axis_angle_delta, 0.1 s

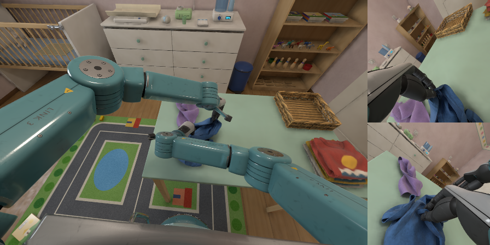R 482 17 828, 22 -13 -97, 83 -49 26, 0, tips 15 38 126, 21 52 126, 4 53 126. L 552 -98 895, 0 0 -100, -88 48 0, 0, tips 15 -39 125, 22 -53 126, 5 -50 125. Base. Camera 136 7 1376, 61 5 -79, 9 -100 0

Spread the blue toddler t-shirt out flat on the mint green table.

right position: 0.0 0.0 0.1; thumb: 0.2 2.6 -1.0; index: -0.1 -1.5 -0.6; middle: 0.1 -0.9 -0.4
left position: 0.0 0.0 0.0; thumb: 0.3 -2.1 -0.8; index: -0.2 1.3 -0.6; middle: 0.0 0.7 -0.4
